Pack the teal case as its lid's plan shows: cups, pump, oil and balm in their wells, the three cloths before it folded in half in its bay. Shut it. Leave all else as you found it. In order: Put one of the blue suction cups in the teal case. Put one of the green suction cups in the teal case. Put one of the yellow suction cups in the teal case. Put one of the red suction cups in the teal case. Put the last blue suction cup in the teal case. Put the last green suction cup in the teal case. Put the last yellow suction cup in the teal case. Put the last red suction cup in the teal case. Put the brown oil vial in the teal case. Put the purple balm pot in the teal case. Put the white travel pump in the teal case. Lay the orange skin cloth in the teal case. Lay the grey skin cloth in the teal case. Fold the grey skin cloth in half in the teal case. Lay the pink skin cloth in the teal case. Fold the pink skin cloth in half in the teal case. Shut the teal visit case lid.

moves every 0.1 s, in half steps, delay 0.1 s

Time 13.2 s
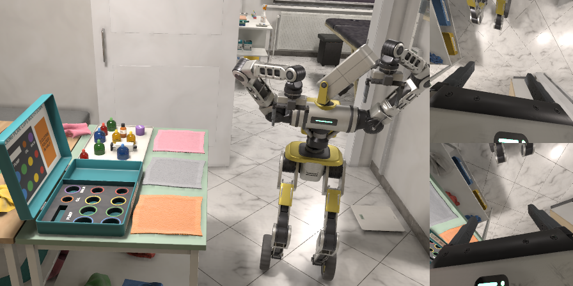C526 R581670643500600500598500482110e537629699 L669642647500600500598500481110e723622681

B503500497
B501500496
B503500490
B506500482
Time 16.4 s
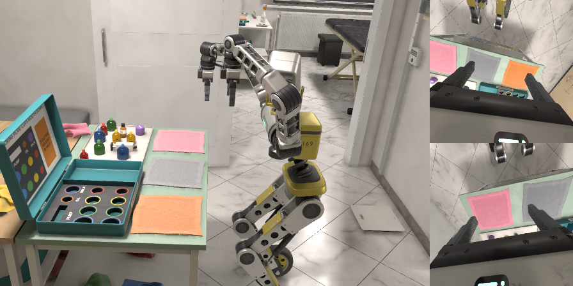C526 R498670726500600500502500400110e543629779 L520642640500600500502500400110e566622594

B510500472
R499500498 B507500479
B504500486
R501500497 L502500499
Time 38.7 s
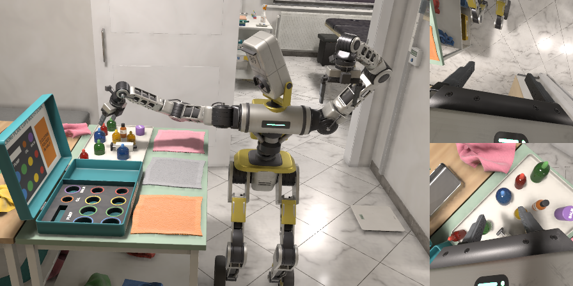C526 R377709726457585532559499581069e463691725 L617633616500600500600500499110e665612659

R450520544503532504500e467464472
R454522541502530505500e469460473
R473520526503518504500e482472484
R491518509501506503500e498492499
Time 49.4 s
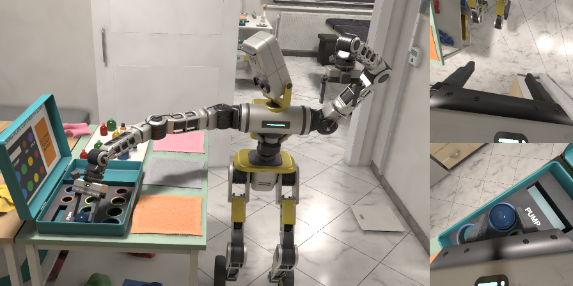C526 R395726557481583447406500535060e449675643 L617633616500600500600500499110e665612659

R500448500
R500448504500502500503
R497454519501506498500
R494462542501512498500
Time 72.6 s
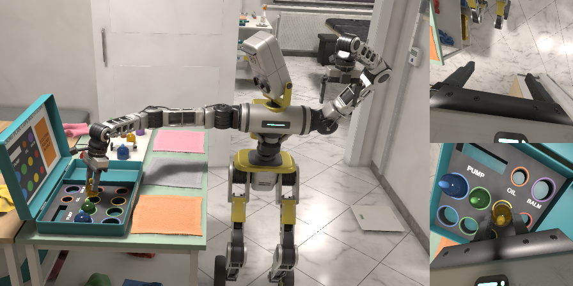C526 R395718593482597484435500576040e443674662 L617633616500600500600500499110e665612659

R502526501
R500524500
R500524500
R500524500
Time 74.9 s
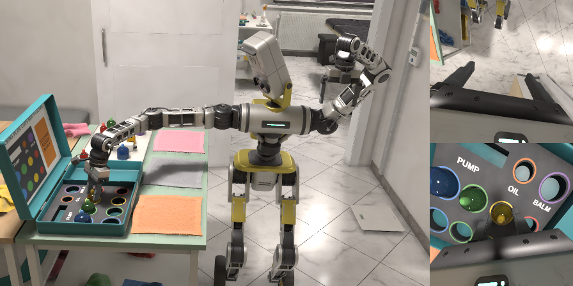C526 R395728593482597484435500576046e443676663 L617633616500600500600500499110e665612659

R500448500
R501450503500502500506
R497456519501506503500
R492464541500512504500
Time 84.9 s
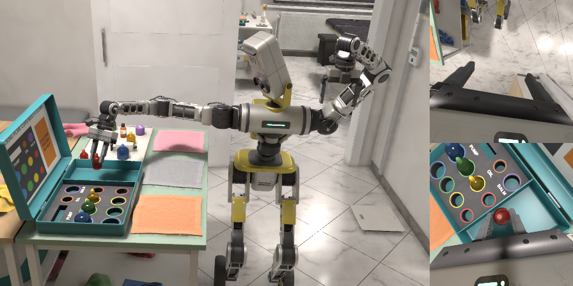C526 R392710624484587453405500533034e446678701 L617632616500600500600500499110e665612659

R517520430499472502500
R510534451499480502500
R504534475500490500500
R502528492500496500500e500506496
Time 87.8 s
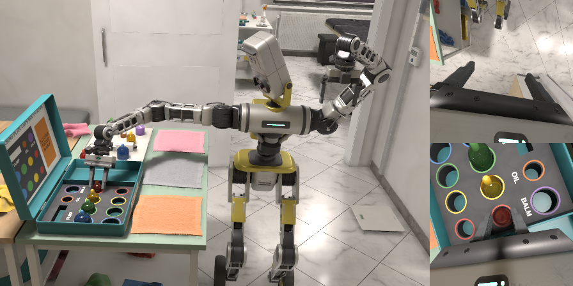C526 R395729610494587451401500513040e444679693 L617632616500600500600500499110e665612659

R500452500
R500448500
R501448503500502500530e499502497
R501454519501510498500e502504510
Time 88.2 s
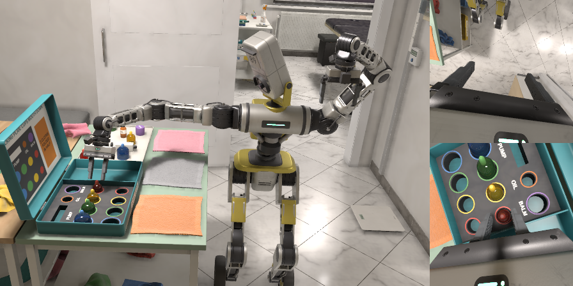C526 R395718610493587451401500514040e444678693 L617632616500600500600500499110e665612659

R503462538502518496500e508502529
R504480552504526497500e511504540
R504494556505534496500e516508547
R505502559503536495500
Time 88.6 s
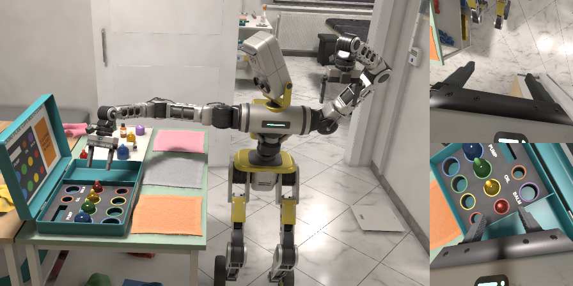C526 R396712620486588454406502533070e446679701 L617632616500600500600500499110e665612659

R504504561503536495500
R504502561503536495500
R504502561504536493500
R506502562504536493500e521500538
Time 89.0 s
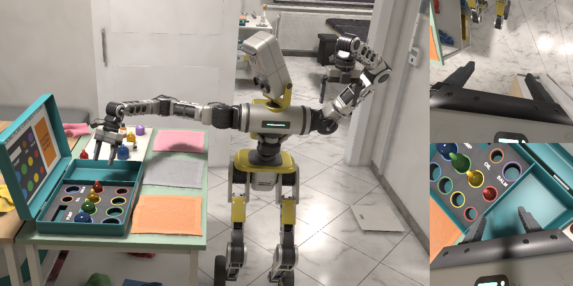C526 R397712634478590461418505557070e451679712 L617632616500600500600500499110e665612659

R506502562505536496500e522504536
R507502560505536496500
R507502560504536493500
R506502562504536493500
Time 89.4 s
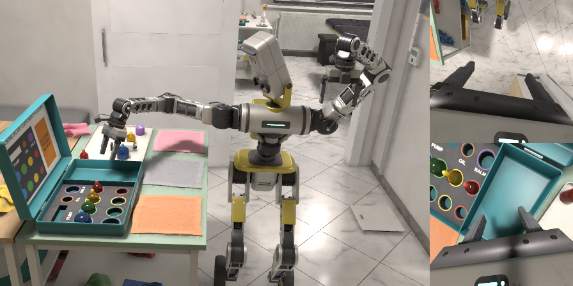C526 R398713647473592471437506578070e456679719 L617632616500600500600500499110e665612659

R506502562505536496500e520498526
R506502562505536496500
R506502562503536495500
R508502563504536493500
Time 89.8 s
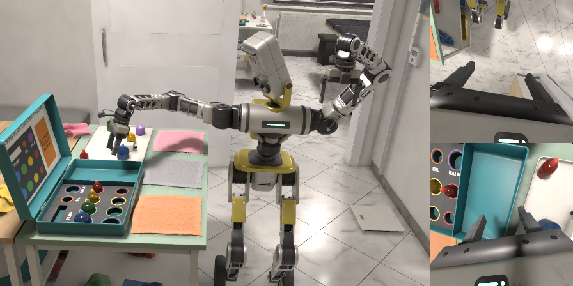C526 R400713661469593481461506592070e461678726 L617632616500600500600500499110e665612659

R509502561504536493500
R506502562505536496500e519500519
R506502562505536496500
R509502561504536493500
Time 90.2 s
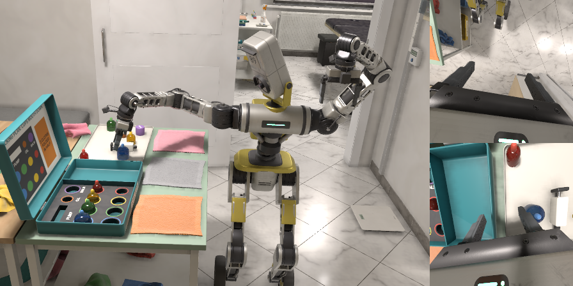C526 R401713675470595492488504599070e466677731 L617632616500600500600500499110e665612659

R510502562504536493500
R508502563505536496500
R509502561505534496500e516496513
R508508549503528495500
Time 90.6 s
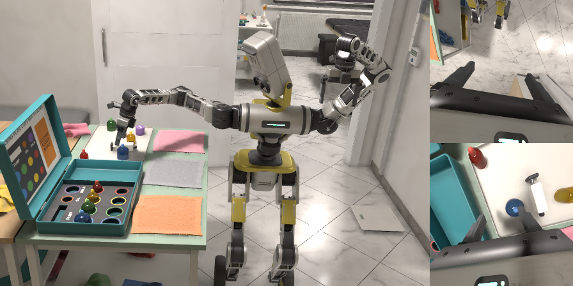C526 R403714688473596503515501599070e470675734 L617632616500600500600500499110e665612659

R506514537502520496500
R501512521503510499500
hold
R500500500500500500500
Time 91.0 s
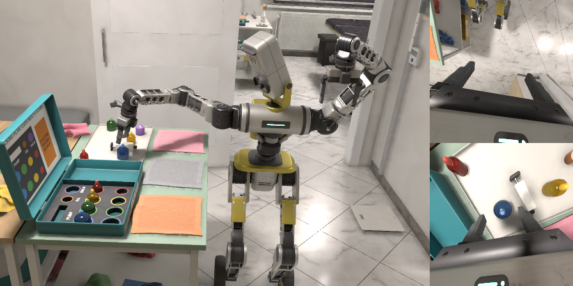C526 R404716693475597507525500597070e472676736 L617632616500600500600500499110e665612659

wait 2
R500524500e499534497
R500548500e499572493
R499550502e499596484
R499542502e500610470
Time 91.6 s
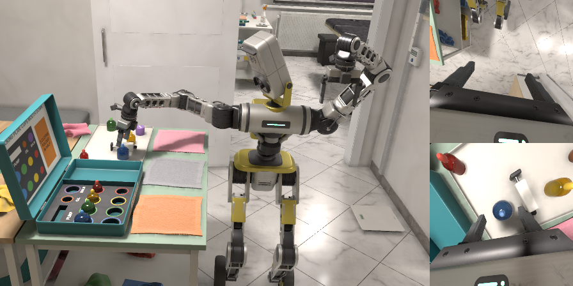C526 R404722693475597506525500597070e472689734 L617633616500600500600500499110e665612659

R499536502e499622450
R500528500e499604445
R501520498500502500500e498572452
R500514500e498556456
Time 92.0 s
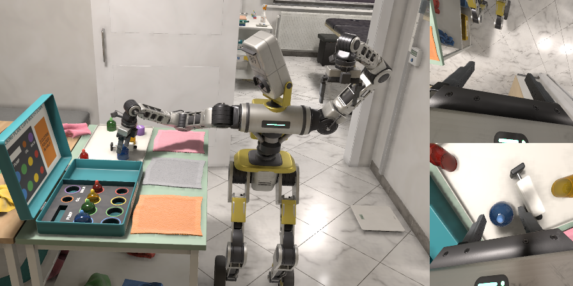C526 R404729694475597506525500597070e472707726 L617632616500600500600500499110e665612659

R500512500e498550456
Re498530470
R501502498
R500500500
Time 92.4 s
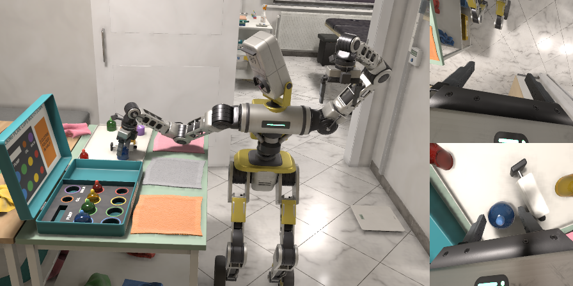C526 R404731694475597506525500597070e472717718 L617632616500600500600500499110e665612659

hold
hold
R500500500500500500497
hold
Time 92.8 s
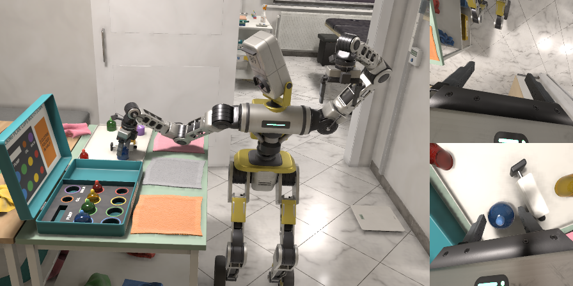C526 R404731694475597507525500597067e472717718 L617632616500600500600500499110e665612659

R500500500500500500497
hold
R500500500500500500497
hold
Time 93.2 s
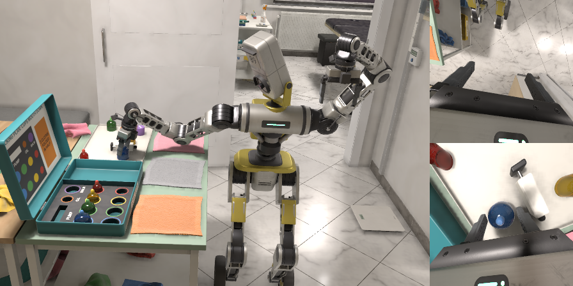C526 R404731694475597507525500597061e472717718 L617632616500600500600500499110e665612659

R500500500500500500497
hold
R500500500500500500497
hold
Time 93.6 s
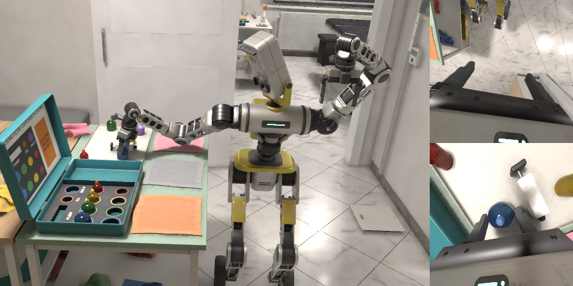C526 R404731694475597507525500597055e472717718 L617632616500600500600500499110e665612659

R500500500500500500497
hold
R500500500500500500497
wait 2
R500488500
R501474498e489480508
R501454498e483456523
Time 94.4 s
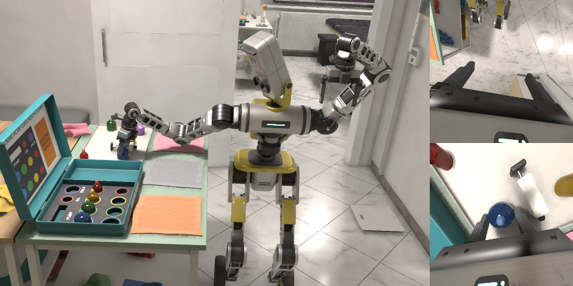C526 R404730694475597506525500597054e471715718 L617632616500600500600500499110e665612659

R500438500e481436533
R500432500e479426532
R502434496501498498500e483432525
R506446480501490498500e484446514
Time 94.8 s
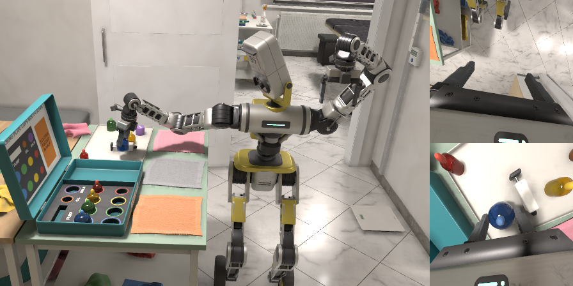C526 R404718693475597507525500597054e468705724 L617632616500600500600500499110e665612659

R511460461500480500500e487458507
R512478434499474502500e487456504
R510492413500470500500e481444501
R509502405500468500500e478440495
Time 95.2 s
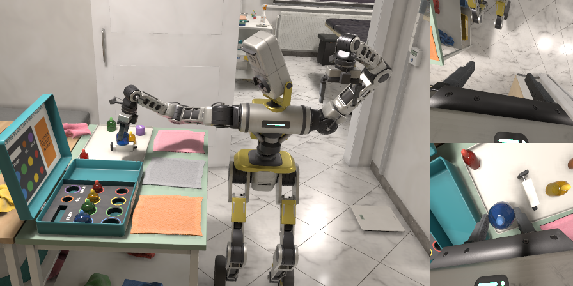C526 R406709682474597503510500600054e463690726 L617632616500600500600500499110e665612659

R510502404498466499500e475436487
R510500404498466499500e473436479
R510502404500468500500
R510502404500468500500
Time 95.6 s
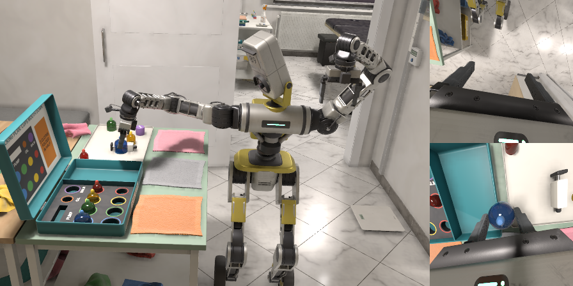C526 R408709664475597497488500599054e459680723 L617632616500600500600500499110e665612659

R509500405498466499500
R509500405498466499500
R510500404499466502500e467498438
R510500404499468502500e469500434
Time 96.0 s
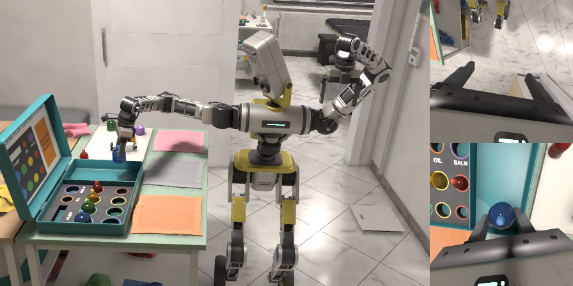C526 R410710640477597490460500592054e449676708 L617632616500600500600500499110e665612659

R509500405500468500500e473498431
R511500406500466500500
R512500404500466500500
R512500404498468499500
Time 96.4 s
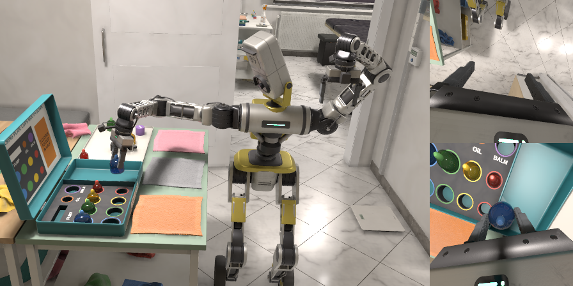C526 R413710619480597485439500579054e444675692 L617632616500600500600500499110e665612659

R512500404497468501500
R511500406499468502500
R511500406500468500500
R512500404500468500500
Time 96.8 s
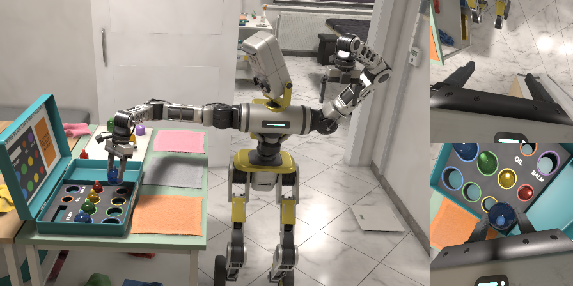C526 R415710601484597481423500564054e442674679 L617632616500600500600500499110e665612659

R512500404499466502500
R511500406499466502500
R511500406497468501500
R511500406498468499500
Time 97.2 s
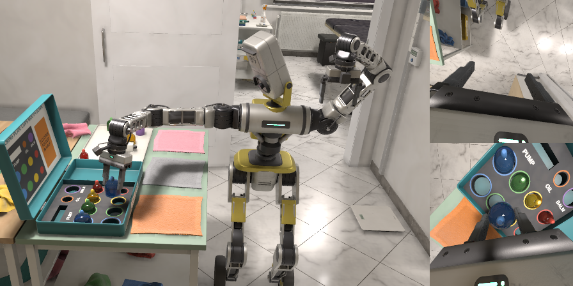C526 R418710577490597477408500540054e445673655 L617632616500600500600500499110e665612659

R510502408500468500500
R509518426499474502500
R506534449499482502500
R500538475499490502500
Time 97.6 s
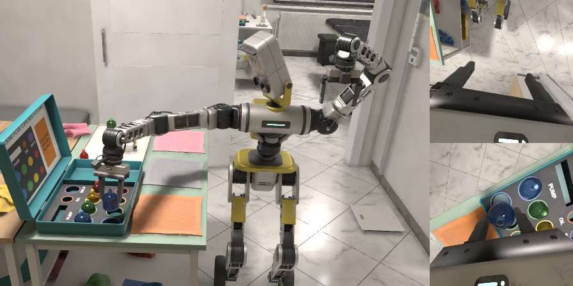C526 R420713560495597475402500519054e453673637 L618633616500600500600500499110e665612659

R499528493
R500516500
hold
hold
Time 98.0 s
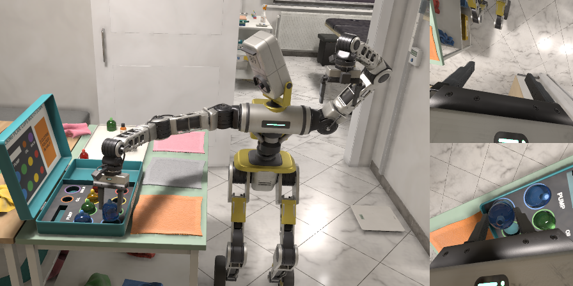C526 R420718558496597475401500516054e453674636 L617632616500600500600500499110e665612659

hold
R497512501
R496524503
R499528502
